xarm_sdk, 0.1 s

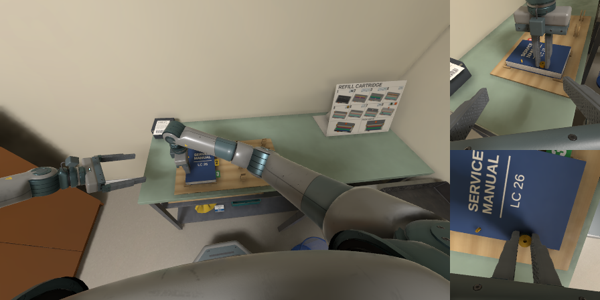R 547 121 54, 0 0 -100, -100 -2 0, 20. L 514 310 165, 40 -75 -53, -88 -47 0, 128. Base. Head -8 53. Camera 129 -7 737, 59 -9 -80, -14 -99 0
right.set_servo_cartesian([546.7, 120.7, 53.7, 179.8, 0.3, -88.9])
right.set_gripper_position(133)
left.set_servo_cartesian([513.5, 310.4, 165.2, 180.0, -58.1, -62.0])
left.set_gripper_position(849)
base.move(0.0, 0.0, 0.0)
head.move(-8.0, 52.9)

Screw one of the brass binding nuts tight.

right.set_servo_cartesian([546.6, 120.7, 53.7, 179.7, 0.2, -89.4])
right.set_gripper_position(226)
left.set_servo_cartesian([513.4, 310.5, 165.2, 180.0, -58.1, -62.0])
base.move(0.0, 0.2, 0.0)
